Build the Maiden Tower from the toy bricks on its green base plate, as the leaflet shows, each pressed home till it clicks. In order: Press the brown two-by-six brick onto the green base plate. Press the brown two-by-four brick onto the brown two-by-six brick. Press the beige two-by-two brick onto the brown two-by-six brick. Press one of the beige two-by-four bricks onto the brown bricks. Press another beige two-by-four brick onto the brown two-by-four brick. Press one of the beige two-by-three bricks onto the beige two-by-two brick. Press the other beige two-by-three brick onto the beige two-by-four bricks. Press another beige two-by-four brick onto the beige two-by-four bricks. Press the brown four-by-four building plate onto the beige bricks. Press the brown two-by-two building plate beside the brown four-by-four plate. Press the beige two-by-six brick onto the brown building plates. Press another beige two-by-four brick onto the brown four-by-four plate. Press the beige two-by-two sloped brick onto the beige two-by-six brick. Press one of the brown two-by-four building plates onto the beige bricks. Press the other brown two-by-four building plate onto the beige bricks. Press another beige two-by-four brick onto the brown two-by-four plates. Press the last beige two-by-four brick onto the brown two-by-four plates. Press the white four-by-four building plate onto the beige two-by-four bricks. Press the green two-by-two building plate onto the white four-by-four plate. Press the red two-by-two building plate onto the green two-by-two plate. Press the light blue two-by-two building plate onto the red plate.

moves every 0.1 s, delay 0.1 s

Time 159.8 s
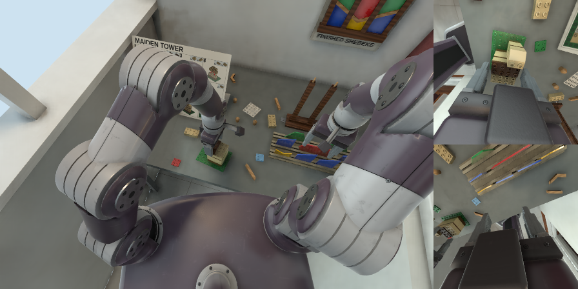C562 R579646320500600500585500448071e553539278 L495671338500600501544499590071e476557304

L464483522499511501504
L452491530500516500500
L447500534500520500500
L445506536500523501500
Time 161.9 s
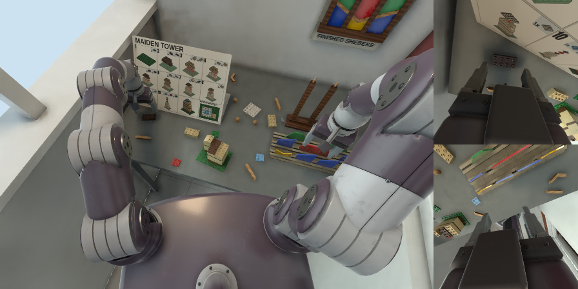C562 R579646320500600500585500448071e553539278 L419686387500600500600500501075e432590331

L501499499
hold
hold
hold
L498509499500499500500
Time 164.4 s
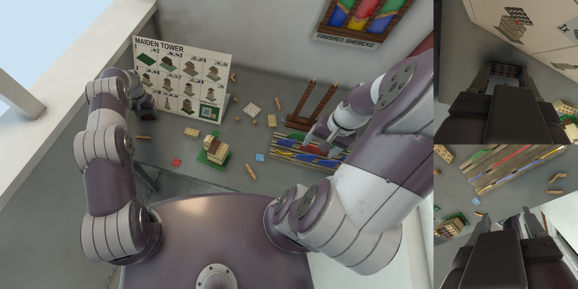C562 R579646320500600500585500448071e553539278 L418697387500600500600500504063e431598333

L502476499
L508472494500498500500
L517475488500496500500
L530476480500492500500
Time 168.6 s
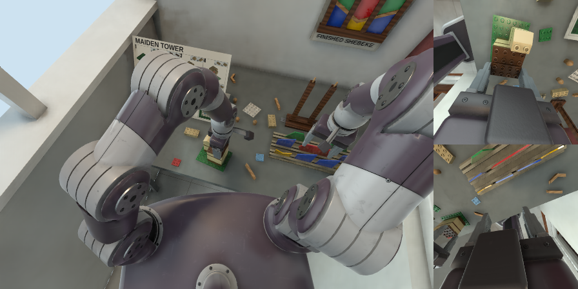C561 R579646320500600500585500448071e553539279 L502673335501600502543498590063e481558303

L499512499501500501500
L499511499498500502500
L499510499496500502500
L499509499496500501500
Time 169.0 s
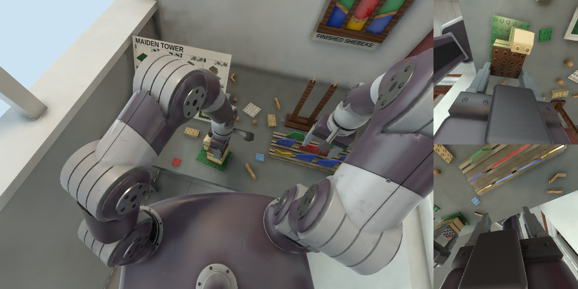C561 R579646320500600500585500448071e553539279 L502675335499600502543499590064e481559303

L499507499498500499500
L499503499
L499499499500500499500
L499498499501500499500
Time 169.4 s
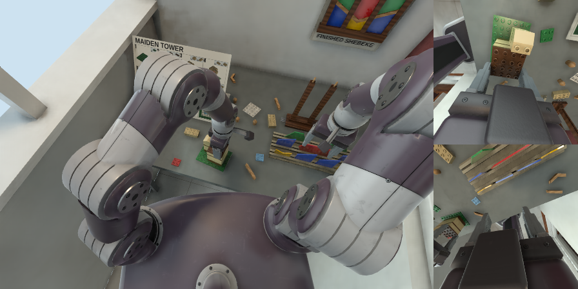C562 R579646320500600500585500448071e553539279 L502674335499600500543500590063e481559303

hold
hold
hold
L499499499500500500514
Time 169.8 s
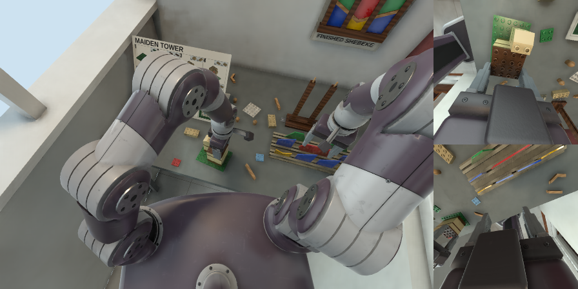C562 R579646320500600500585500448071e553539278 L502674334500600501543499590063e481559302

L499499499500500500508
hold
hold
hold
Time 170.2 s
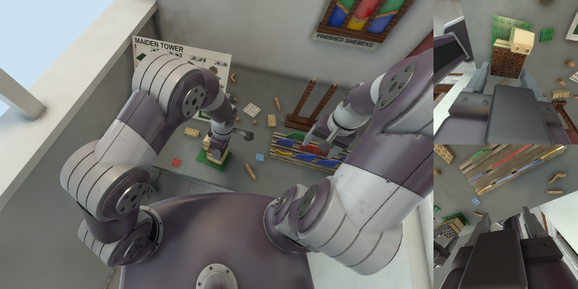C562 R579646320500600500585500448071e553539278 L502674334500600501543499590071e481558302

hold
R489497506500499500472e499497504 L498490499e500500499
R478496515500497500500e499498504 L495481498500501500500e493486493
R465503523500494500500 L482477495500502500500
R457513529500492500500 L466481492500503500500
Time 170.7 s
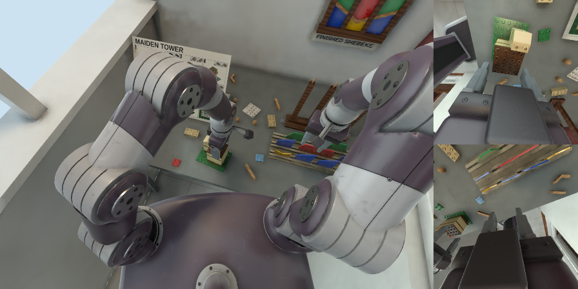C562 R573646325501600500587499451043e552539280 L501670334500600501544499590071e479556301

R456522536500489500500 L454482489500505500500
R460527541501487501500 L447482487500506500500
R469531544501487501500 L444483486499507501500
R479533548501486501500 L442483485499508501500
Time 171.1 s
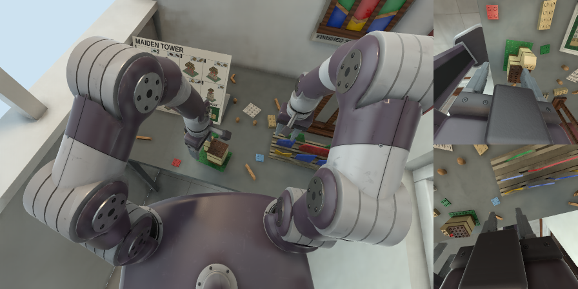C562 R557656340501600499594498465043e549544293 L482662329501600501551498586071e468547295

R491535550501485501500 L442484484500509501500
R501535551502486501500 L443484484500509501500
R510534551502487501500 L443484484499509502500
R516533550502488500500 L442485484499510502500
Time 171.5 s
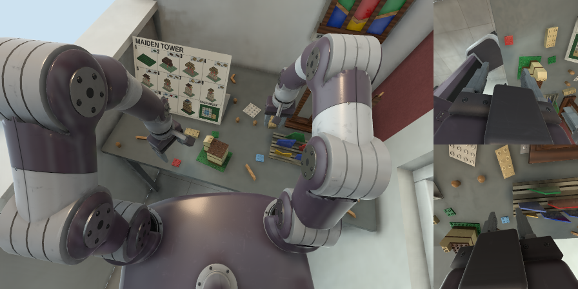C562 R554671361500600498599499485043e549558314 L458655323502600501561498579071e454541285

R517530544502491500500 L441486485499510502500
R516527536502493500500 L441485485499509502500
R511522525 L441485484499508502500
R506516514501498499500 L442486484499508502500
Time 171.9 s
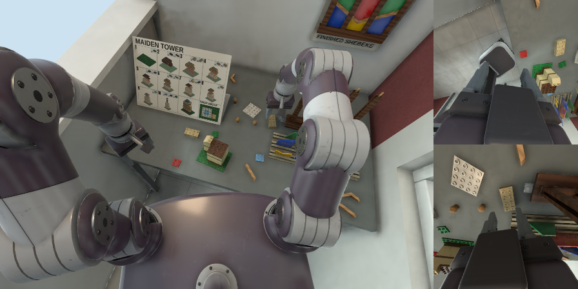C562 R561683378500600499600500497043e553575328 L433649317502600501572498570071e445537276

R502508506 L446488485499506502500
Re501495507 L451490487499505502500
L461493489
R500499499501500500500 L471495492500502501500
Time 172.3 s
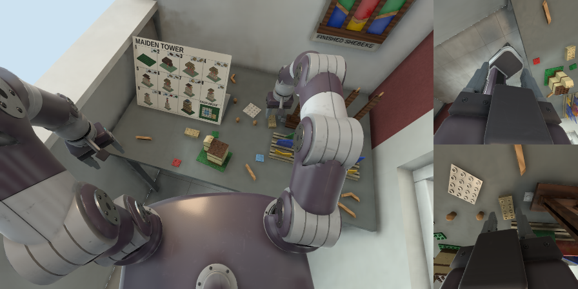C562 R562686381501600499600499498043e554580332 L413645312501600501577499563071e439536273

L485497495
hold
L499499499
L500500499499500501500
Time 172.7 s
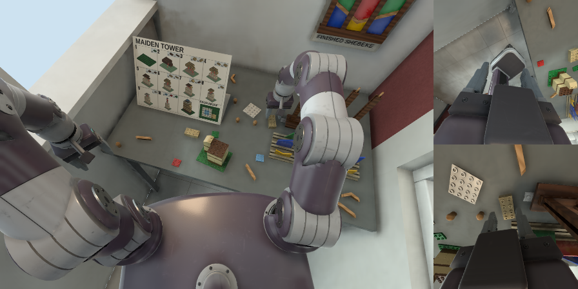C562 R562686381501600500600499498043e554580332 L407644310501600501578499562071e437536273

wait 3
L500499499
hold
R500498500
L501499499
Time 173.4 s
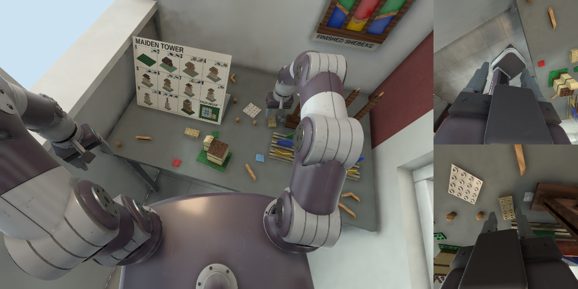C562 R562686381501600500600499498043e554580332 L407644310500600500578500562071e437536273

hold
hold
hold
R502508497 Le503506496
R504517495500499500500
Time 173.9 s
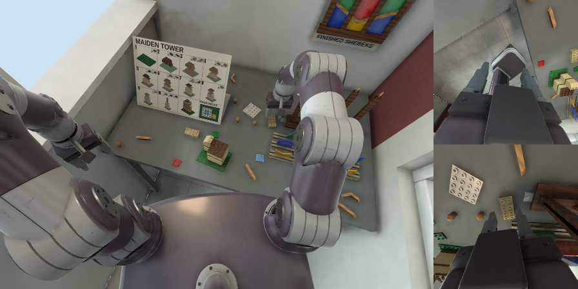C562 R562686381501600500600499498043e554580332 L407644310500600500578500562071e437536273

R503521496
R501517499
R500514499
R500508499
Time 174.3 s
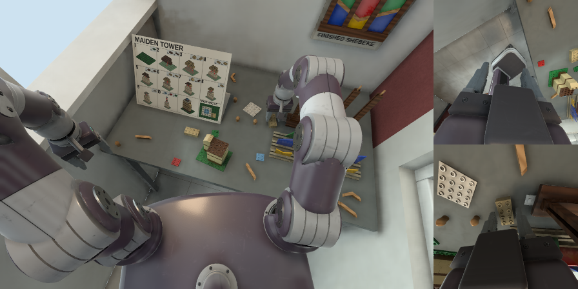C562 R563692380500600499600500499043e554584333 L407642310500600500578500562071e438535272

hold
R500500499
hold
R500499500500500500460
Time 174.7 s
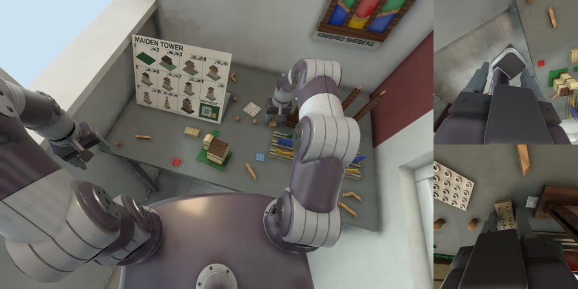C562 R563694380501600500600499499043e555585333 L407642310500600500578500562071e438535272

R500499500500500500460
R500499499500500500469
hold
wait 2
R500487499
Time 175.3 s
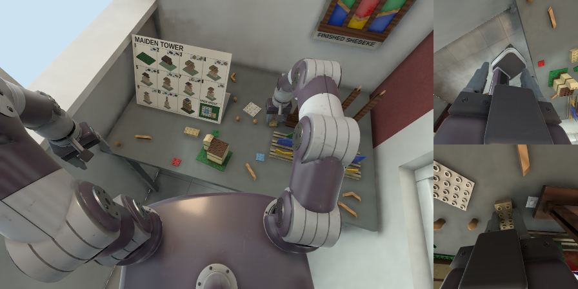C562 R563694380501600499600499499031e555585333 L407642310500600500578500562071e438535272

R499474499
R493463495500496500500
R485458488500491500500
R474459481500485500500
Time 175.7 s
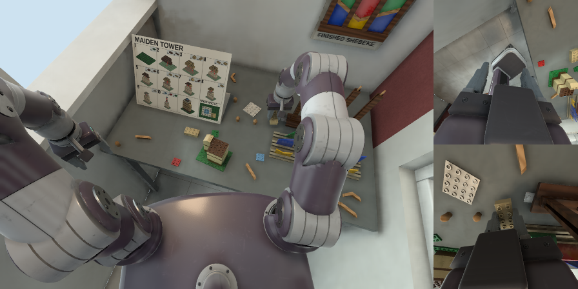C562 R561685379501600500600499501031e553578330 L407642310500600500578500562071e438535272

R463463476499479500500
R456469471499475500500
R454474469499473500500
R452479467498471501500
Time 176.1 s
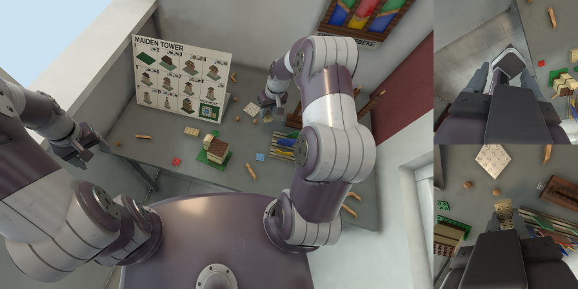C562 R548670371501600501596498528031e545563321 L407642310500600500578500562071e438535272

R451484467498470501500
R450488466499470501500
R450490466499471500500
R450493465499473500500
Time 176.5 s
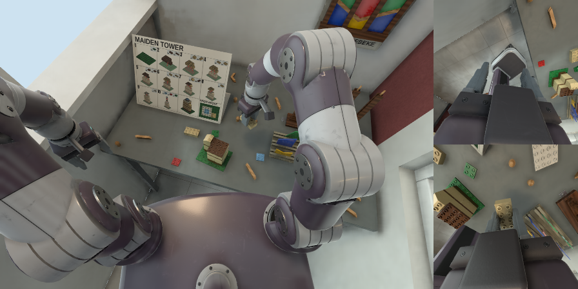C562 R528663357501600501576499565031e535554311 L407642310500600500578500562071e438535272

R451496466499476501500
R457500470499482502500
R464504475499487501500
R476508483499492501500
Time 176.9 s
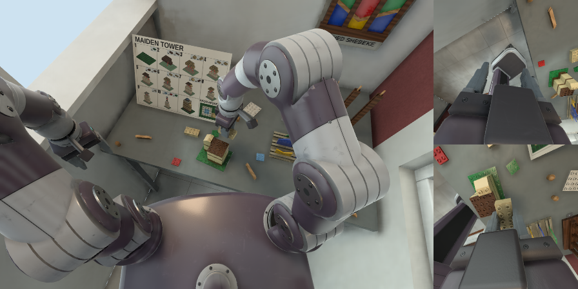C562 R508661344501600501550499587031e526550303 L407642310500600500578500562071e438535272

R487509491499495501500
R495506496
hold
hold
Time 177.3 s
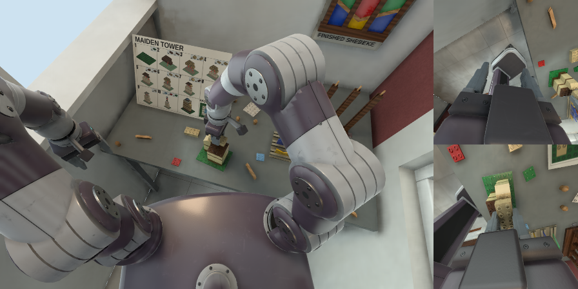C562 R501664340501600499543500590031e522552302 L407642310500600500578500562071e438535272

hold
R506501498
R511503497
R509505497
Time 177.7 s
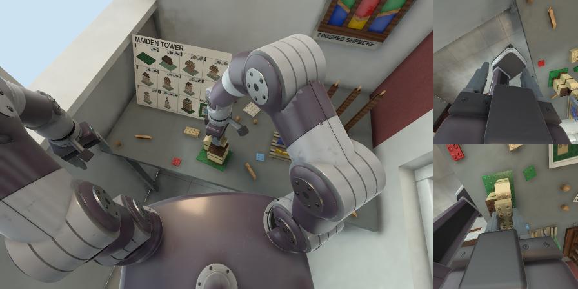C562 R502665339500600499543501590031e522552302 L407642310500600500578500562071e438535272

R504506499500500499500
R501506499
R499505500
R499504500
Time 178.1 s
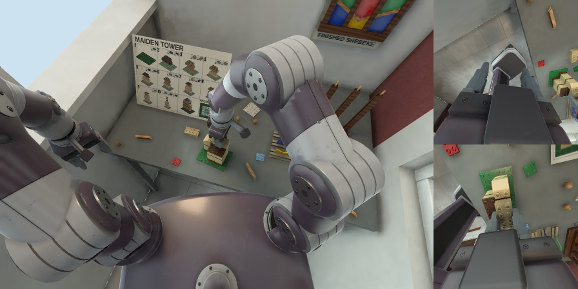C562 R503667339501600499543500590031e522553303 L407642310500600500578500562071e438535272

R499503500
R500503500
R500503500
R501503499
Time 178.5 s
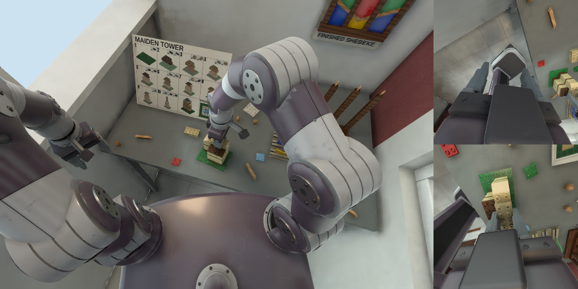C562 R503669339501600499543500590031e521554305 L407642310500600500578500562071e438535272

R501505499
R501507499499500499500
R501509499498500498500
R501511499
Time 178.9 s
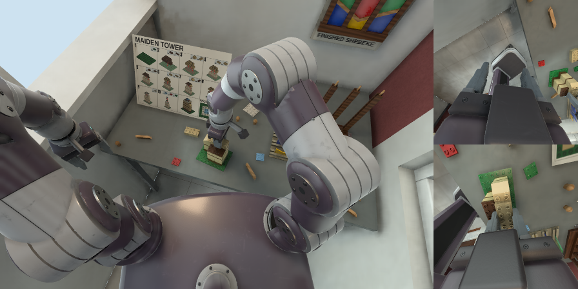C561 R503670340502600499543500590031e521555306 L407642311500600500578500562071e438535273

R501511499501500500500
R501511499502500502500
R501511499502500503500
R501510499500500502500
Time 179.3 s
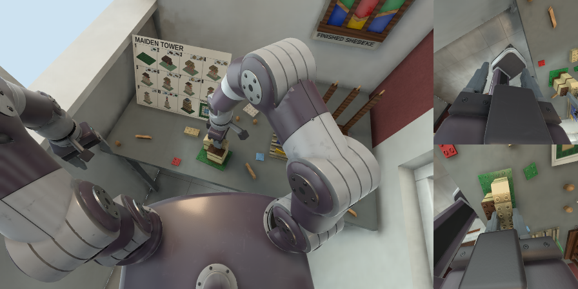C561 R503670340501600501543499590031e521555306 L407642311500600500578500562071e438535273

R501509499499500502500
R501505499498500500500
R501501499499500499500
R501501499499500498500
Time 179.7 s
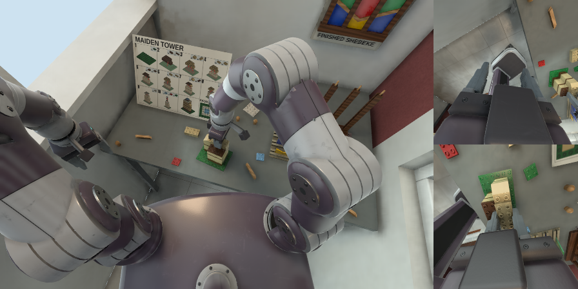C561 R503670340500600500543500590031e521555305 L407642310500600500578500562071e438535273

hold
hold
R502501499
R502501499499500499514
R502501499499500499509
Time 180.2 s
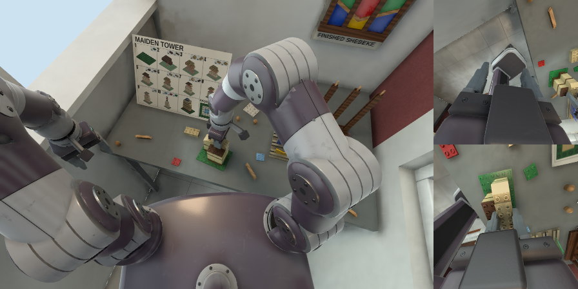C562 R503670340500600500543500590031e521555305 L407642310500600500578500562071e438535272

hold
hold
hold
hold
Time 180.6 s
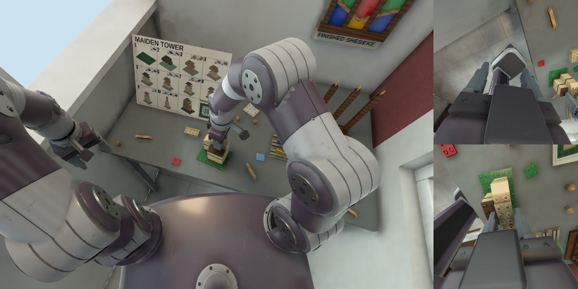C562 R503670339501600499543500590040e521555305 L407642310500600500578500562071e438535272

R500488499
R498478500500502500500
R490479506500509500500
R481488514500517500536
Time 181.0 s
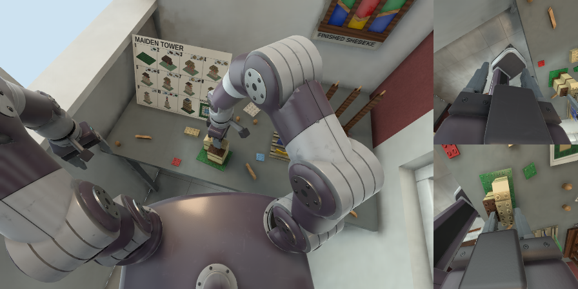C562 R503666339501600499544500590040e522553303 L407642310500600500578500562071e438535272

R472501522500529500500
R467511527500539501500
R467517527500545501500
R469520525500546501500
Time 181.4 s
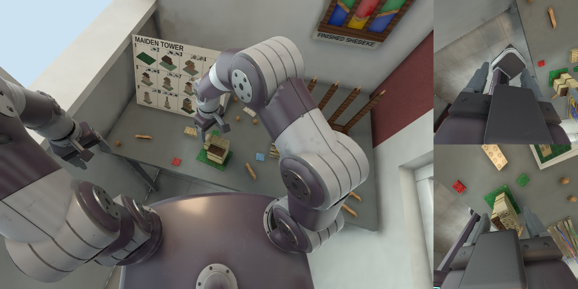C562 R492665348501600499575500566076e516557308 L407642310500600500578500562071e438535272

R469523524501546501500
R470524523501544501500
R472525522501539501500
R476525519501531501500
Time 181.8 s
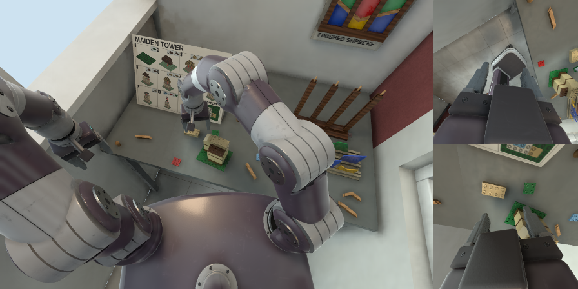C562 R479675359501600499600499506076e507571316 L407642310500600500578500562071e438535272

R484522513501520501500
R492517507501510501500 L501499499
R497509502501504501500
hold
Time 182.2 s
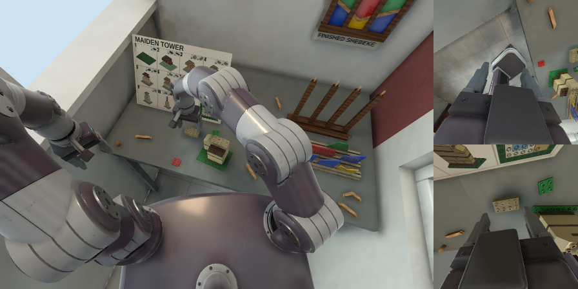C562 R471684365501600499596499474076e502583321 L407642310500600500578500562071e439535272

hold
hold
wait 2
R502499500
hold
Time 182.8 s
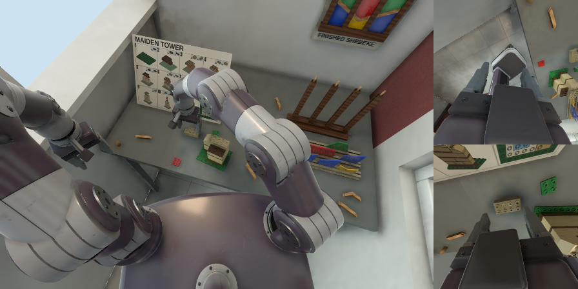C562 R471685365501600499596499473076e502583321 L407642310500600500578500562071e438535272

hold
hold
R503506498501499500500
R505513498
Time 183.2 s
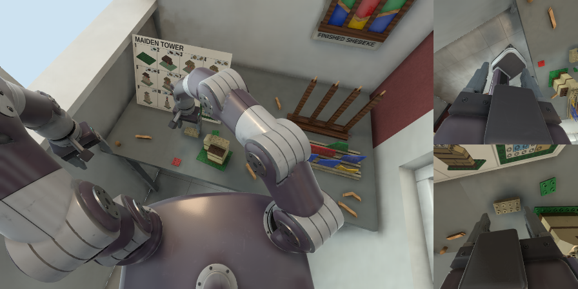C562 R471685365500600500596499473076e502583321 L407642310500600500578500562071e438535272

R505518499500499500500
R502517500
R501514499
R500508499
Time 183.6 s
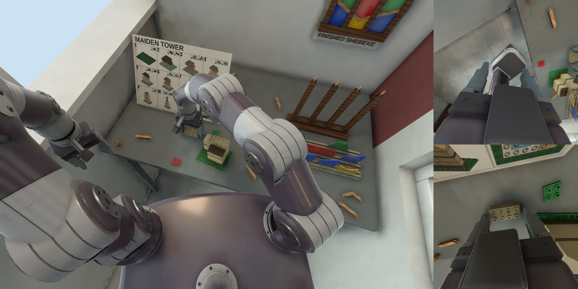C562 R473693365501600499597499474076e502588322 L407642310500600500578500562071e438535272

R501503499
hold
R501499500500500500460
R501499499500500500460
